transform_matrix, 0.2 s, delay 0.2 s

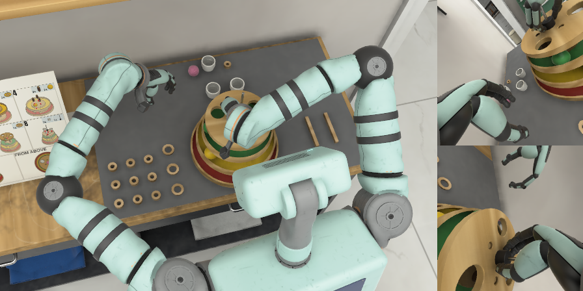R 478 -59 197, 10 -46 -88, 98 20 1, 19, tips 14 24 104, 19 57 105, 5 54 106. L 611 106 184, 0 0 -100, -39 92 0, 44, tips 12 -11 105, 20 -68 106, 5 -67 105. Base. Camera -42 256 1226, 40 -20 -89, -36 -93 5
right matrix: -0.171 0.980 0.100 0.478 0.866 0.198 -0.460 -0.059 -0.471 0.008 -0.882 0.197; gripper: 0.019; thumb: 0.014 0.024 0.104; index: 0.019 0.057 0.105; middle: 0.005 0.054 0.106
left matrix: -0.919 -0.393 -0.001 0.611 -0.393 0.919 0.003 0.106 0.000 0.003 -1.000 0.184; gripper: 0.044; thumb: 0.012 -0.011 0.105; index: 0.020 -0.068 0.106; middle: 0.005 -0.067 0.105
base: 0.000 0.000 0.000

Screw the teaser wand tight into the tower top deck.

right matrix: -0.183 0.978 0.096 0.478 0.862 0.206 -0.463 -0.059 -0.473 -0.002 -0.881 0.197; gripper: 0.006; middle: 0.005 0.055 0.106
left matrix: -0.895 -0.443 -0.042 0.623 -0.443 0.896 -0.022 0.075 0.047 -0.001 -0.999 0.166; gripper: 0.054; thumb: 0.012 -0.006 0.105; index: 0.020 -0.073 0.106; middle: 0.005 -0.072 0.105
